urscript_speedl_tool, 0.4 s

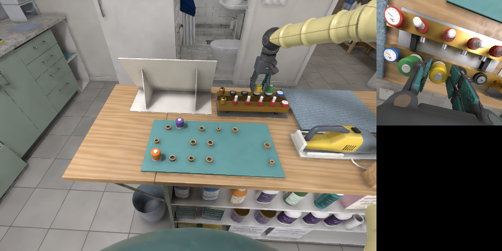R 350 520 777, 0 100 0, -100 0 5, 44. Base. Camera 622, 0 72 70, 100 0 0

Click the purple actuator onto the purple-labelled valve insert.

speedl(in_tool([0.000, 0.000, -0.027, 0.00, 0.00, 0.00]), a=5)
rq_move(154)
set_base([0.000, 0.000, 0.000])
